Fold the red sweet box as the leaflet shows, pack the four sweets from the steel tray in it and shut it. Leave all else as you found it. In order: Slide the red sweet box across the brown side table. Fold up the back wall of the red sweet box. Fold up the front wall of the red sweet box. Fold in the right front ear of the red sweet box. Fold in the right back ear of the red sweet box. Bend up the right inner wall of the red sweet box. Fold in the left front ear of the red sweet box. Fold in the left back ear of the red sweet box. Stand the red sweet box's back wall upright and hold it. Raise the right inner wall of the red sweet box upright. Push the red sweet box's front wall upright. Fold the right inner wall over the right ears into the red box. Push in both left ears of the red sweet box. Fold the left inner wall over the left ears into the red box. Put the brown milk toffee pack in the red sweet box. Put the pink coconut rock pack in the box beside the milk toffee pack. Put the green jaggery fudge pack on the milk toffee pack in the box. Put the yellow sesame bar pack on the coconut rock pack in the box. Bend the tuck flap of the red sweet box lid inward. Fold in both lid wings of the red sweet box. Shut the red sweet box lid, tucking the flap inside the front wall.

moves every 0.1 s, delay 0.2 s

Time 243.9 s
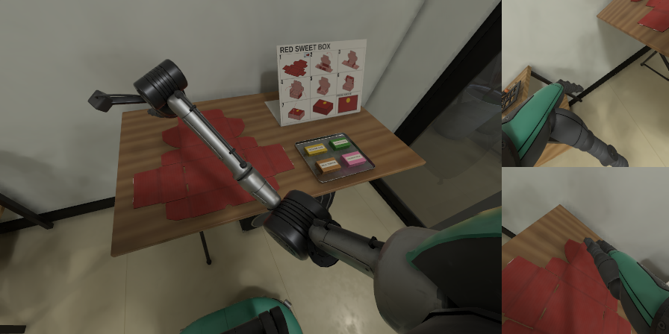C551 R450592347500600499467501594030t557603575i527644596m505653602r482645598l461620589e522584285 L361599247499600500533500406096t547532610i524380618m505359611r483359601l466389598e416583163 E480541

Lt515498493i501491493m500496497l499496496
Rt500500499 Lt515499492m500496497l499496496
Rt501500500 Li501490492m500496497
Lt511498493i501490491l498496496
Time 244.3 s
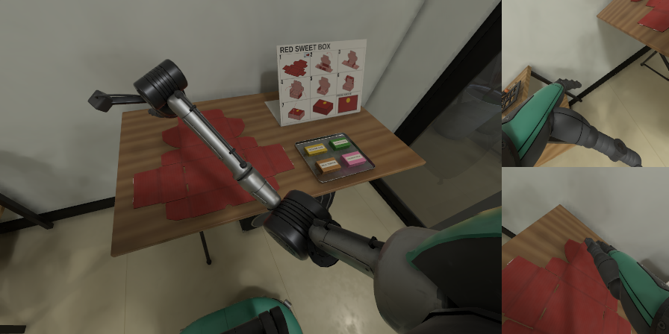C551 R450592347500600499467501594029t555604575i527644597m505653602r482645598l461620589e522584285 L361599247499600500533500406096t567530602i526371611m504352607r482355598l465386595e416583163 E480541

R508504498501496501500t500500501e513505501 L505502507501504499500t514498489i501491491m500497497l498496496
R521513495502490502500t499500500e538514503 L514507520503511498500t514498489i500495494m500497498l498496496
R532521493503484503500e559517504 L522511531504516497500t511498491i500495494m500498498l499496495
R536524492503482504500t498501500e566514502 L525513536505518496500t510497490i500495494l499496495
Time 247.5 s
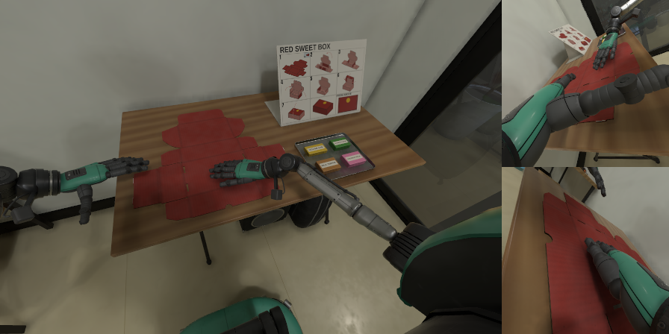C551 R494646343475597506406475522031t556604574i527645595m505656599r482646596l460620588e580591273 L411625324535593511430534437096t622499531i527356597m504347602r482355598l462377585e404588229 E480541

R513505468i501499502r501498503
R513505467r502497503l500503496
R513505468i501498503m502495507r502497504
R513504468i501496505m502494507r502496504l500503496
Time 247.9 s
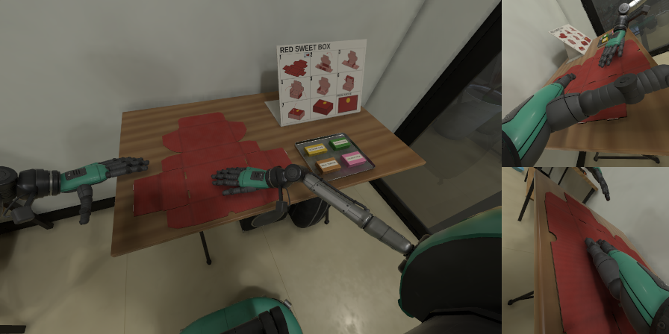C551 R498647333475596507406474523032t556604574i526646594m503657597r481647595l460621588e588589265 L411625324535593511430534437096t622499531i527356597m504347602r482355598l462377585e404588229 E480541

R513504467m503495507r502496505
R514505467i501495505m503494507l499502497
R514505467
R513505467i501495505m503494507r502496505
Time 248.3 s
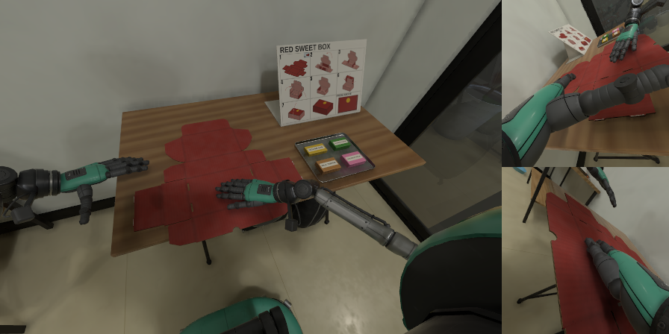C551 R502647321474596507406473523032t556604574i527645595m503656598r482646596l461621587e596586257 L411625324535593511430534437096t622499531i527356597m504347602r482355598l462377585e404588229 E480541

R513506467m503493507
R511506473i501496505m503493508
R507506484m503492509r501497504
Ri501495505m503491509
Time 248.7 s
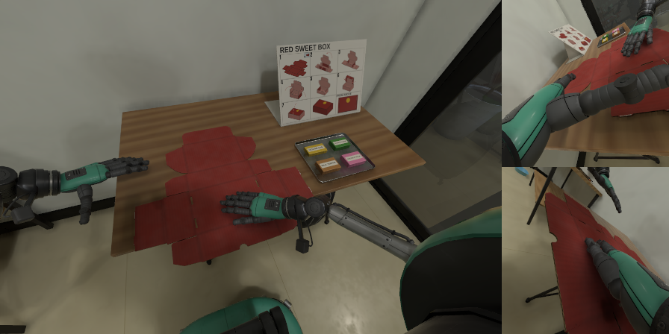C551 R507646309474596507407473523031t556604574i527644595m504656599r482646597l460621588e603580250 L411625324535593511430534437096t622499531i527356597m504347602r482355598l462377585e404588229 E480541

R502506496i501495505m503490510r501497503
Ri501495505r501496504
R503504496i501495506r502496504 L500502500
R502493498i501496505m503491510r502497503 L501517501
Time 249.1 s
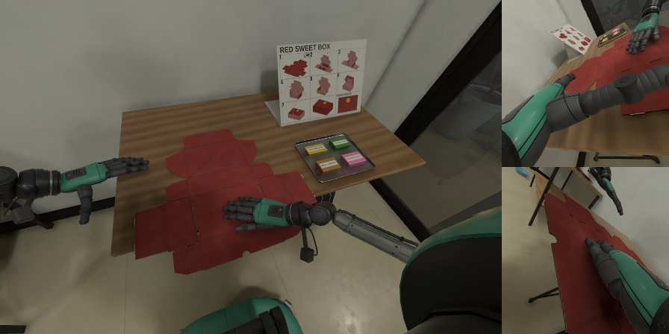C551 R507646307473596507407472523030t555604574i527643596m504654600r482645598l460621588e604580250 L411625324535593511430534437096t622499531i527356597m504347602r482355598l462377585e404588229 E480541

R504483497499497496500i501496505m503490510r501498502 L502534503
R514485489503493497500i501498502r501499500 L503543504
R525493480508489500500i500503497m500498501r499503496 L503541503500499500500
R531501473510487501500i499504495m498506494r499505495e524466487 L503527501
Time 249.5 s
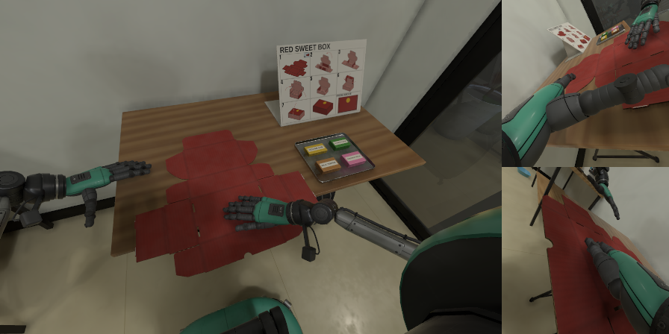C551 R509642306475597506406474521023t555604574i527639602m507646610r484639604l460621588e607575250 L411634325535593511431534437096t622499531i527356597m504347602r482355598l461377585e407588232 E480541

R531503472511486502500m497509492
R527508474510487501500m498507493r499504495 L500500500
R522514478508490501500r499503496
R513520488m500501499r499504495
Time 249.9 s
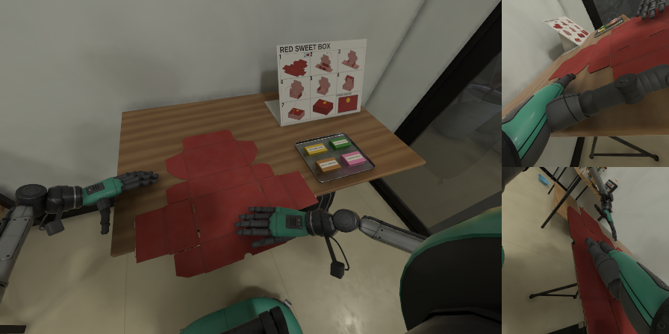C551 R520642296471594515404470500028t555604574i527643597m505652604r483643601l460621587e614565243 L412643326535593511431534436096t622499531i527356597m504347602r482355598l461377585e408589234 E480541

R505522498501498500500r499504495
R499522505i500499501l500502498
R498519506i500499501
R499512504r500501499
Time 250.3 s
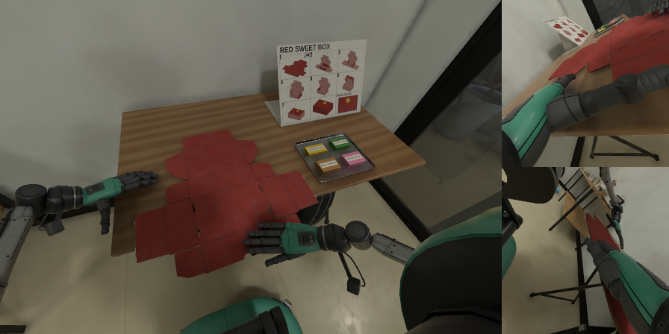C551 R525649293469593518405470492030t555604574i526644596m505654601r482644599l460621587e611570238 L412643326535593511431534436096t622499531i527356597m504347602r482355598l461377585e408589234 E480541

Ri500501500
Rr499501498l500500499
Rr499501499
Rr499501498
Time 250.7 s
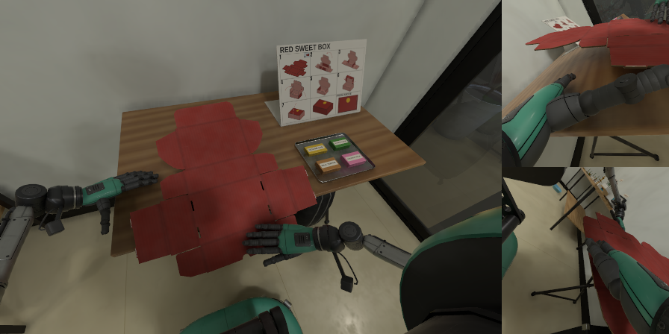C551 R524653294469593518405470492030t555604574i526644596m505654602r483646597l460623585e610572238 L412643326535593511431534436096t622499531i527356597m504347602r482355598l461377585e408589233 E480541

Ri500501499r499501498l500500499 L507500505500501500500
Rr499500498 L519500512
Rr499500498l499502497 L529500519500502500500
Ri500501499r499501497l499502497 L533500520500502500500
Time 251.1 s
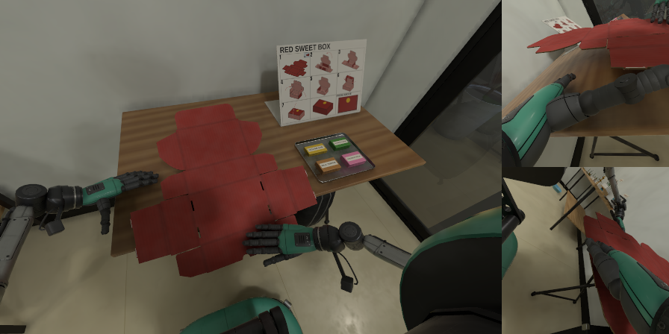C551 R524653294469593518405470492030t555604574i526644596m505654602r483645598l461621588e610572238 L414643327535593511431534436096t622499531i527356597m504347602r482355598l461377585e410589235 E480541

Rr499501497 L533500521500502500500
Rr499502496l500503497 L534500520
Rr499503495l500502497 L534500521501502500500
Rr499503493l500503497 L534501521t500499501
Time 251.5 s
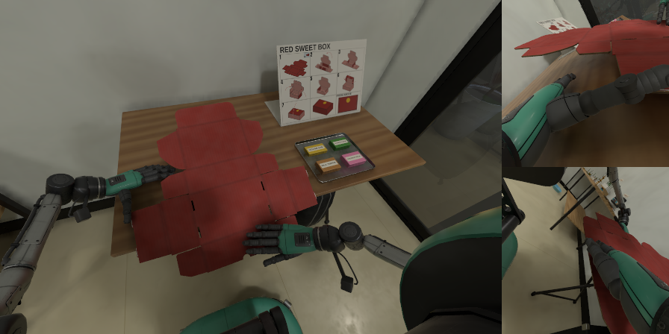C551 R524653294469593518405470492030t555604574i527645595m505654602r483645598l460620588e610572238 L426644335536593510429534438096t622500531i527356597m504347602r482355598l461377585e415588242 E480541

R500495500r499504493l499503496 L527501517500501500500t500499502
R500484499m499500500r499504492l499502497 L515501509
R501475498r500499502l500500499 Lt500500502
R501471497r500498504e514476506 Lt500501500
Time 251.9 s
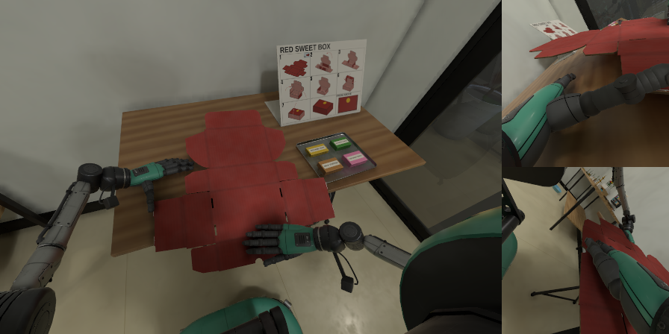C551 R524652294469593518405470492031t555604574i527645595m505654601r482648592l460623586e611570238 L438644342537593509428534440096t622499532i527356597m504347602r482355598l461377585e420586249 E480541

R494475504498503499500m500499501l500500499e511481515 Lt500501499
R484482516494507499500r501497504l500500499e504491531
R476488526491511498500l500500499e498501538 Lt500500499
R474488530490512498500l499503496e492508535
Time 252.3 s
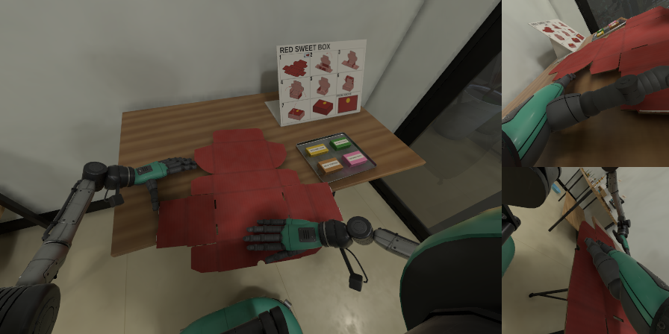C551 R523642295470594517405471495030t555604574i527645595m504654602r482647595l461620589e615564245 L438644342536593509428534440096t622499532i527356597m504347602r482355598l461377585e420586249 E480541

R473490528490513499500
R474493525490514499500
R478502517493513499500
R485513507497512500500
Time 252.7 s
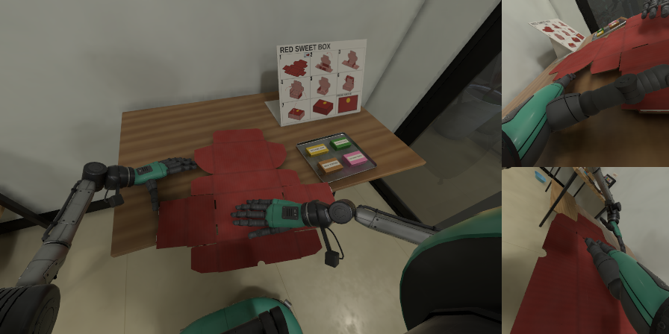C551 R513638306475597509405474515030t555604574i527645595m504653602r483645597l461620589e610570255 L438644342536593509428534440096t622499532i527356597m504347602r482355598l461377585e421586248 E480541

R491520500499509501500
R497521498
R499518499
R501518500
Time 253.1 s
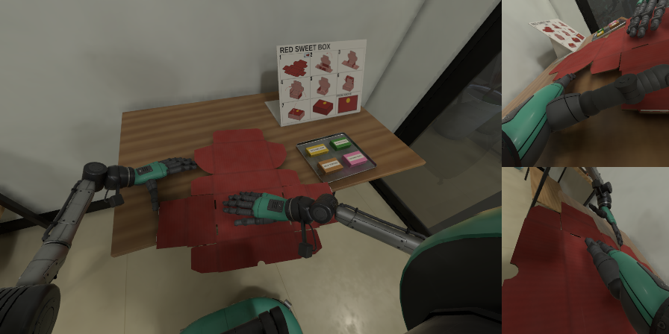C551 R507644309477597507408476530030t555604574i527645595m504654602r483645597l461620589e605578252 L438644342536593509428534440096t622499532i527356597m504347602r482355598l461377585e421586248 E480541

R501515499500500499500r500499501 Lm501498499
R502512499i500498502m500496505l499502497 Lm501499499
Rr499498503l499502497 Lm502498498
Lm503498497
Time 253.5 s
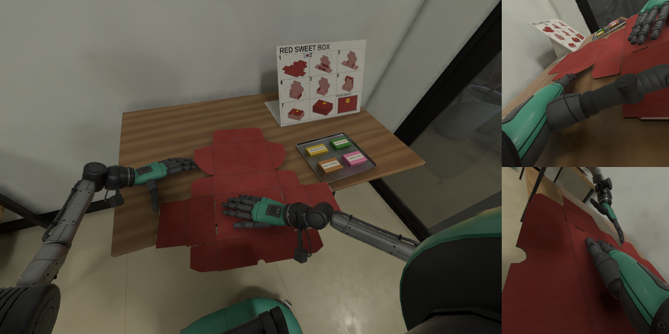C551 R506648310474596510409472530033t555604574i527647592m504658597r483647594l460621587e604579253 L438644343536593509428534440096t622499532i527356597m504347603r482355598l461377585e420586249 E480541

Ri500496505m500494507r499497504l500502497 Lm503496496
Ri500495506m500493508r499496506l500502497 Lm503496495
Ri500494506m500493509l499501496 Lm503496495
Ri500494507r499495506 Lm501498496
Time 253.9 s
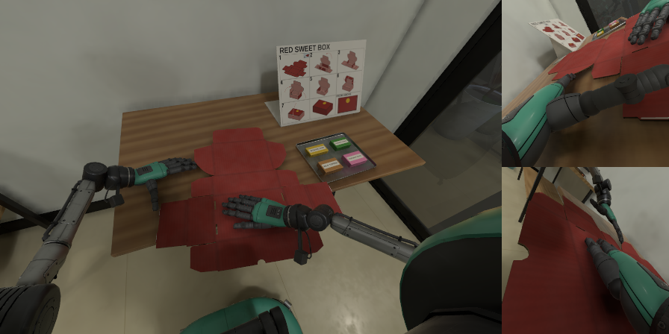C551 R506648310473596511409471530033t555604574i527647592m504658596r482648594l461622586e604579252 L438644342536593509428534439096t622499532i527356597m505346601r482355598l461377585e420586249 E480541

R502509499m500492509r499496505l499501497 L507498501502503500500m500498497
R502510498496499494500m500490512r499496505l500500501 L520496501504507499500m498500498
R503511498495499493500m500489512r499496505l500501501 L532494502506510499500m497501501
Ri501493508r499495506l501499502 L536493503506511499500m498502503
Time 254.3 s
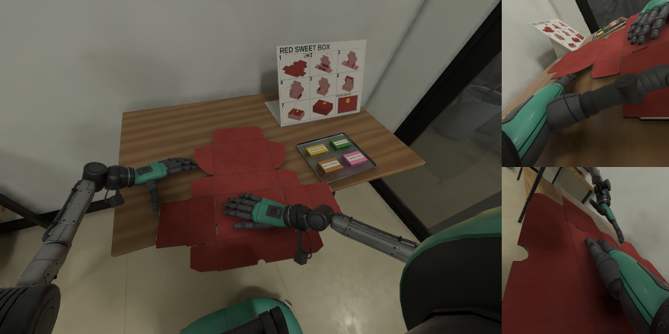C551 R506648310473596511409471530033t555604574i527646593m504657597r482647595l460623583e604579253 L440644343536593510427535442096t622499532i527356597m505345600r482355598l461377585e422586249 E480541

Rm500487514 L535492502507512499500m500503505
Rr499494506 L531491500508513498500i505494493m501501502
Ri500492509m500487514 L525491494509514496500i509491489
Rm500486514 L516491488510514493500i512490487
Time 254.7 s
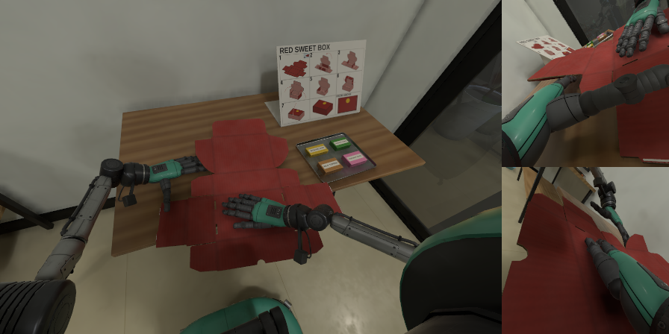C551 R506648310473596510409471531032t555604574i527646593m504657598r482647595l460623585e604579253 L453641343539591512420540456096t622499532i523360601m503348603r482355598l461377585e426586251 E480541

Ri500492509m500486515r500492508 L511494479508513493500i513494489m501499499
Ri500492509m500485515r499493507 L509497471505511494500i512498494
Ri500491510r499493507 L507500465501508498500i509498495
Rm500484516 L504502461500504502500i504498495e488522459
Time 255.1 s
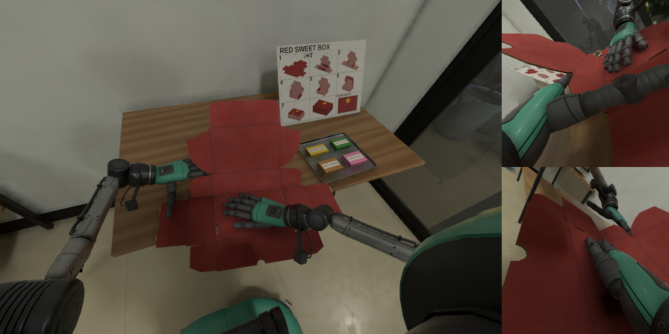C551 R506648310472596510409470530031t555604574i527645594m505656599r482646596l460623585e604579253 L460638338549586514418551475096t622499532i531351589m504347602r482355598l461377585e427589248 E480541

Ri500491510 L503504461499501505500i497497496e483519455
Ri500490510 L502506465498500507500i491498498e484514460
Ri500490510m499483516 L501506475498500506500i488499499e491508472
R504513498i500490510l499500500 L500505487i490503504
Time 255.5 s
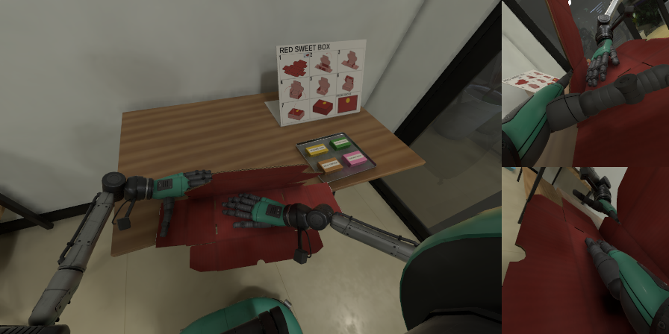C551 R506647310472595510409470530031t555604574i527644596m505655600r482645596l461623585e604579253 L462638323547588512415548478096t622499532i530350587m505346602r482355598l461377585e422596232 E480541

Rm500483517 L499500504501501500500i497506508
Ri500490511m500483517r500495507 L498495520501502497500i507508512
Rm501482517l497502498 L496495532501502496500i512507510e498484535
Rr500493508l498502497 L495498537501501496500i512501502e499480540
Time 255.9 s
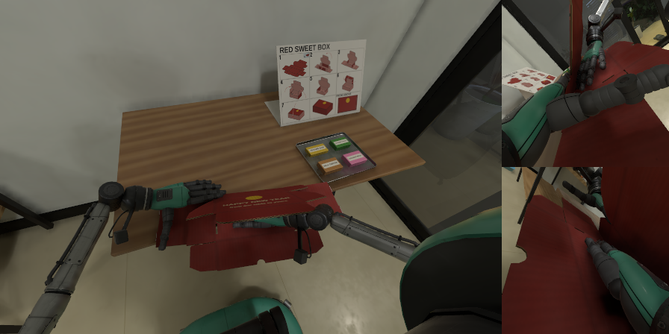C551 R506647310472595510410470531030t555604574i526644596m504655600r482645597l462621587e604579253 L462638320544589511414545478096t622499532i519353592m504347602r482355598l461377585e422596233 E480541

Rm500483516r500493507l500501499 L492503536501499499500i513497495e503479537
Ri500490510m500483516r500492508 L489507532500497502500i510497494
Ri500490510m500483515r500494506 L479506522500496504500i504496494
Rr500495505 L464502506499497504500i494495494
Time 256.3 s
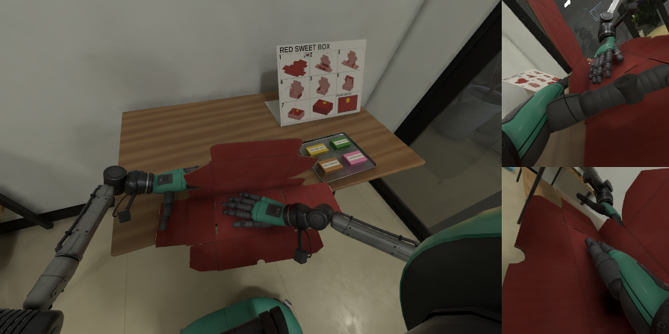C551 R506647310471595511410470530029t555604574i527643598m504654602r482644599l460623584e604579253 L460638333548587512416549479096t622499532i534356596m505347602r482355598l461377585e423588248 E480541

Ri500490509 L451499494499498504500i488495493
L447497490499498504500i488495493
Rr500495504 L449496489499498504500i491499499
Ri499492508r500496504 L453494488499499504500i499501502
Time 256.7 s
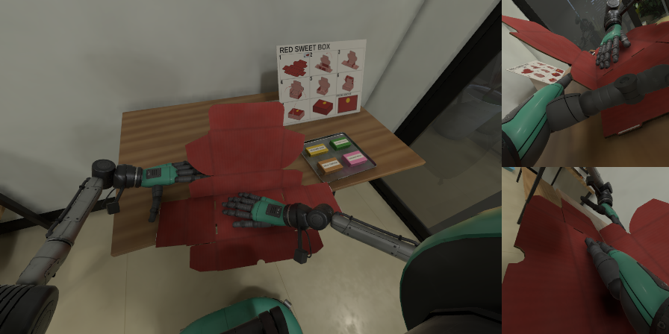C551 R506647310471595511410469530029t555604574i527643598m505653602r483644599l460623585e604579253 L445638335543590512414544475096t622499532i528352590m505347602r482355598l461377585e416585248 E480541

L466488483497500505500i503505507
Ri499492508 L487479474495501508500i504505507
Ri499492508r500496504 L503472467493502510500i503504505
L511468463492502510500e478504461
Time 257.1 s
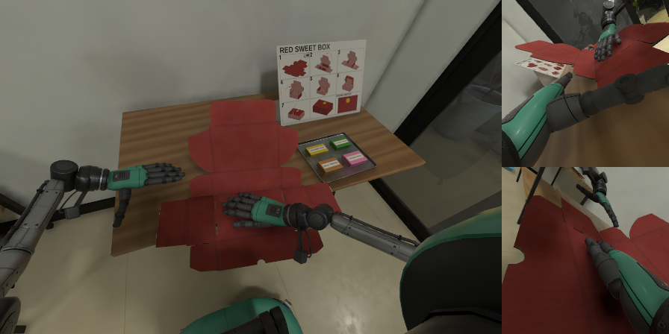C551 R506647310472595511410470530029t555604574i527643597m505654602r483644598l460623585e604579253 L428634328536592511412538472096t622499532i525353593m505347602r482355598l461377585e408585240 E480541

Rm499483516 L512466463492502510500
L512466462492502511500
L510471468493502509500
L506483482495502505500
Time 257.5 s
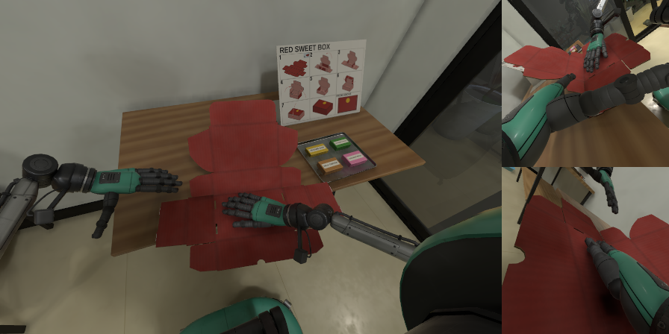C551 R506647310472595510410470530029t555604574i527643597m504654601r482644598l460623585e604579253 L431621313522598501406521472096t622499532i527356597m505347602r482355598l461377585e399586225 E480541

Rr500496504
Ri500492508m500482516
hold
Rr500496505
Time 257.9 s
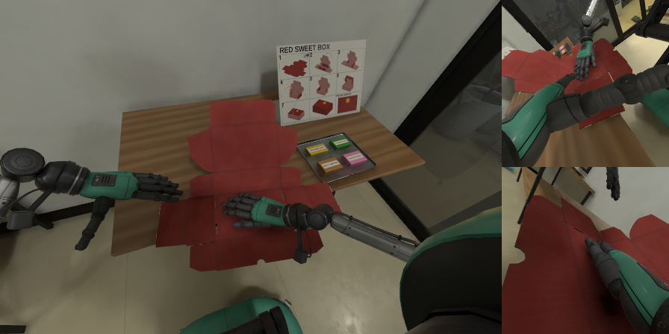C551 R506647310472595510410470530029t555604574i527643597m504654601r482644598l460623585e604579253 L433615305515599495405513473096t622499532i527356597m505347602r482355598l461377585e397584223 E480541

Rm500482516
hold
Rr500497504 L499501503
Rm500481516
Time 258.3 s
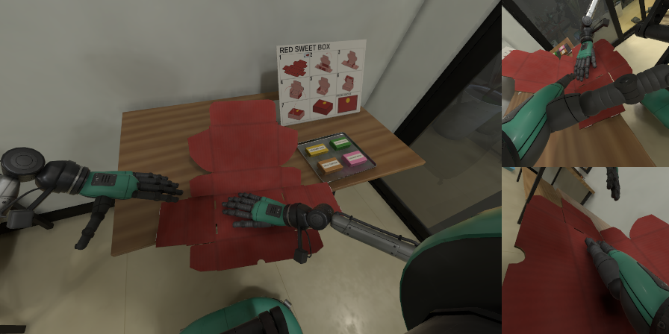C551 R506647310472595511410470530029t555604574i527643597m504654601r482644598l460623585e604579253 L433615306515599495405513473096t622499532i527356597m505347602r482355598l461377585e397584223 E480541

Ri499492507r500497503
Rr500497503
Rm499481517
Rm499480517r500498502
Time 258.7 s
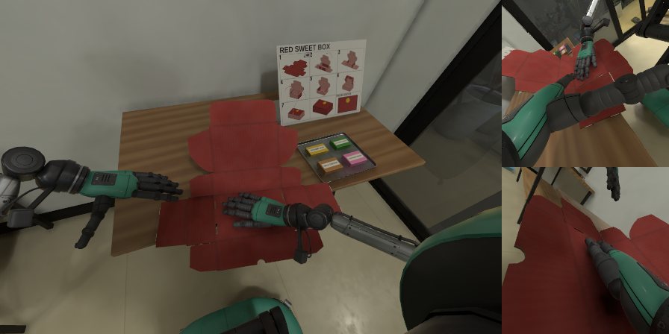C551 R506647310472595511410470530029t555604574i527643597m504654601r482645598l460623585e604579253 L433615306515599495405513473096t622499532i527356597m505347602r482355598l461377585e397584224 E480541

Ri499493507m499480518 Lt501492504
Lt498465518
Rr500497503 Lt481433532
Ri500493508m500480518 Lt451415536l499500500
Lt439429526
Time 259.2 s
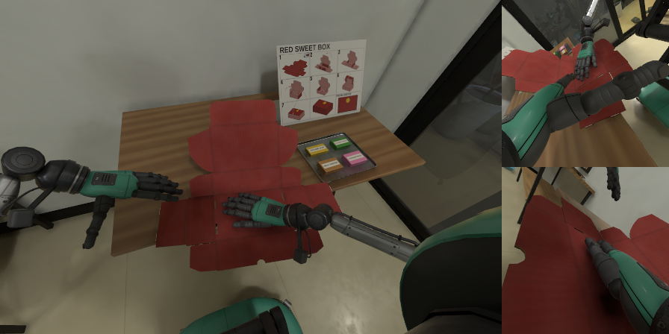C551 R506647310472595510410470530029t555604574i527643596m504654601r482645598l460623585e604579253 L433615306515599495405513473096t621468547i527356597m505347602r482355598l461377585e397584224 E480541

Lt450458514
Ri500492509m500479519
Lt487495503i500503504m500504504
Lt493504509i502509509m500541524r501519515l500506505
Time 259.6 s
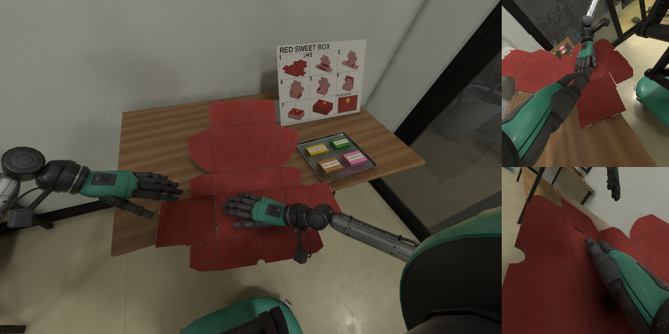C551 R506647310472595510410470530030t555604574i527644597m504654601r482645597l460623585e604579253 L433615306515599495405513473033t562399574i527356597m505347602r482355598l461377585e397584224 E480541

Ri499493508 Lt490512515i502521518m500594512r505571521l504537520
Ri499492508 Lt484519517i502524518m501606467r508604487l513576505
Ri499491509 Lt478516510i500524515m501573442r507585450l517578470
Ri499490510 Lt483513506i500516508m501524449r504540441l510551454
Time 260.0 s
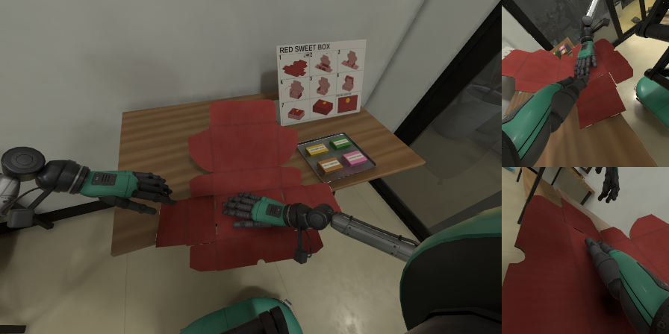C551 R506647310472595510410470530030t555604574i527644597m504654601r482645598l460623585e604579253 L433615306515599495405513473000t550408589i529374613m505436616r486423619l468413604e397584224 E480541

Ri499492508 Ll505513462
Ri500493507m500479518 Lt498503500m500499493l503499485
R505513498i500494506r500498502 L501500502t500502501r500500497
R505498498i500493507 L513497507496502505500t500502500m500500498l501500498
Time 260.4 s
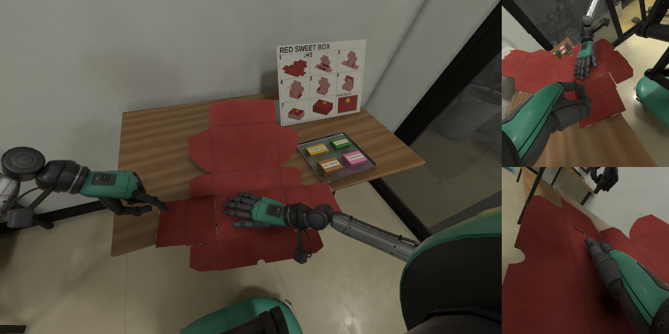C551 R506647310472595510410470530029t555604574i527643597m504654602r482644598l460623585e604579253 L433615306515599495405513473000t533420594i529390621m505460566r490463560l477463556e397584224 E480541

R504480497m499479518 L529493514492504510500m500500499r500500499
R503478498r500500501 L540490520489506513500
R503488499i500503497r500502498 L543489520488507514500
Ri500506494m500497502 L543489519489507515500
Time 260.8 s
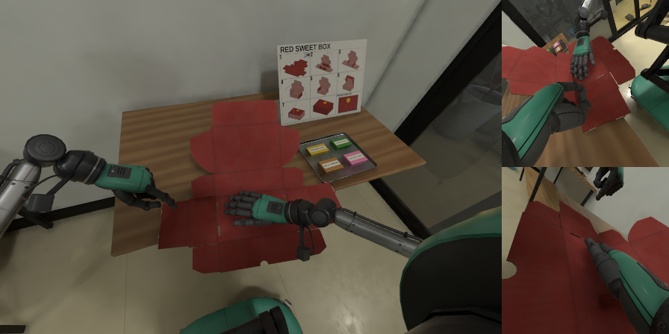C551 R507640308476597508408475531018t555604574i527637604m504638616r482643599l460623585e606576253 L442613310504599485403500476000t533422594i529390621m505460564r490463559l478463554e401583234 E480541

R502500499i500506494m501497501 L543491518489506514500
R515499494500500500500m501502498 L544498515492504510500
R533498487501500502500i500501498m501504497e526461496 L545507510e524490524
R543496482501500503500m500507495e532443501 L545513506e513490516
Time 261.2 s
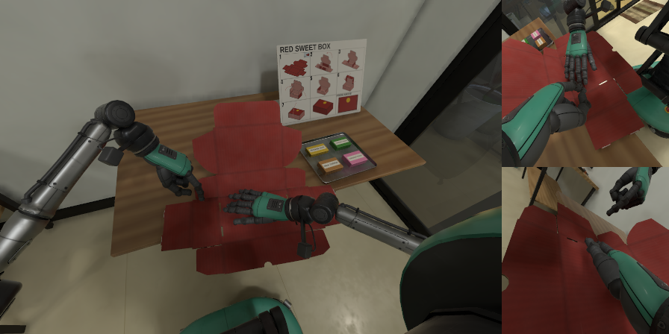C551 R509640308477597507408476531021t556604574i527643598m504636617r482645598l460623585e608574252 L459610316484594471403480486000t533422594i529390621m505460564r490463559l478463554e414577254 E480541

R543496481501500503500m500512489e526449494 L542514505e513492513
R542497482501500502500m500510491e515472468 L541516505e519499511
R544497482501500503500m500509491e504494438 L542519504e525503508
R548496481501500503500m500505495 L541523502
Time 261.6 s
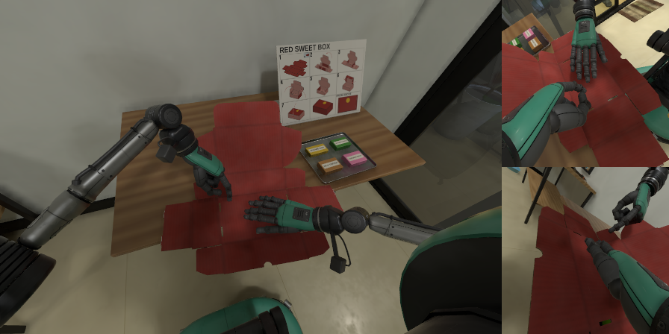C551 R526638301473596508409472530026t555604574i527643597m504648607r482645598l460623585e618556247 L476616319483594470403478487000t533422594i529390621m505460564r490463559l478463554e421574261 E480541

R549495480501501503500 L538528499
R549496480501501503500e483501438 L527524498
R548496481501500503500e475508442 L513513499
R547497481501499503500e468516449
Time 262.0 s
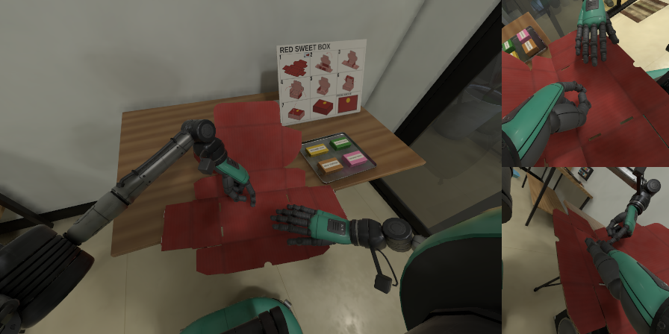C551 R544636293469594510411467531029t555604574i527643597m504653602r482645598l460623585e614557220 L491626319483594470403479487000t533422594i529390621m505460564r490463559l478463554e432576263 E480541

R546499481501499503500e466521461
R547506484501496504500e476520480
R548515488501492504500e493516504
R548520492501490504500e506512520
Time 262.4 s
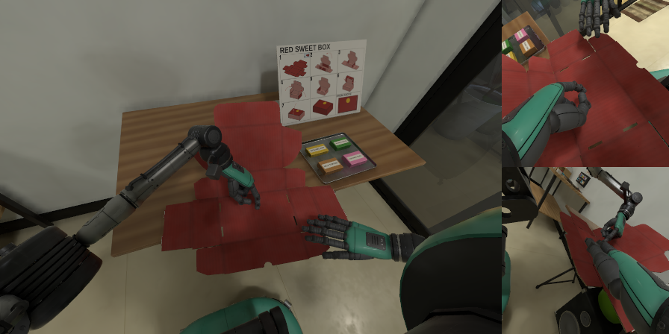C551 R563636286463592512412462528029t555604574i527643597m504653602r482645598l460623585e602564204 L492627320484594471403479486000t533422594i529390621m505460564r490463559l478463554e432576263 E480541

R547522493501489504500
R534529494501491504500 L500505500
R515539496500495504500 L502511500
R501546498500499504500 L502516500
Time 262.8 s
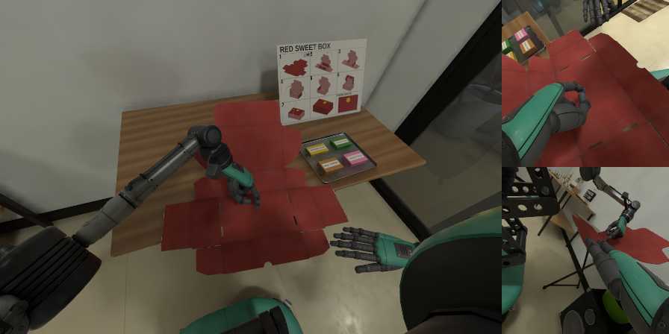C551 R580645282456590508412455515029t555604574i527643597m504653602r482645598l460623585e604569212 L491627319484594471403479486000t533422594i529390621m505460564r490463559l478463554e432576262 E480541

R497548498501500504500 L502516500
R497536498501500503500 L499514499
R498519500 L499513498
Li497498500
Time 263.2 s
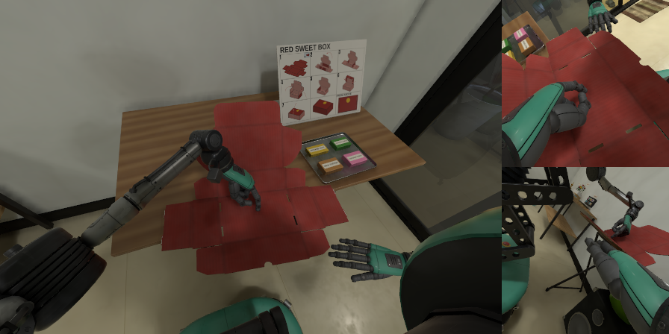C551 R580662282451587508414450513029t555604574i527643597m504653602r482645598l460623585e600580222 L493630321487595471403482486000t533422594i531392621m505460564r490463559l478463554e434577263 E480541

hold
hold
Li495499501
hold
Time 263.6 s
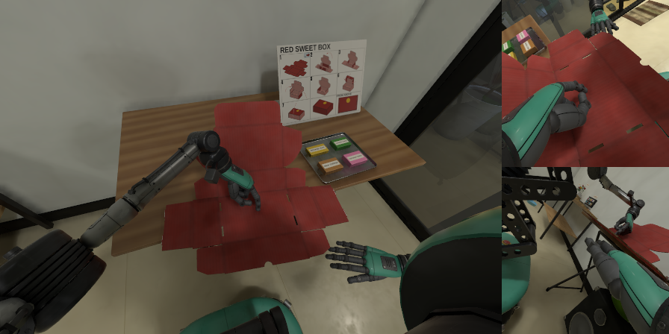C551 R580664282451587508414450513029t555604574i527643597m504653602r482645598l460623585e600581223 L493631321488595471402484486000t533422594i532392621m505460564r490463559l478463554e434577262 E480541

R501500501 Li495498500
R502500501 Li494497499
Li494497499
Li493497499
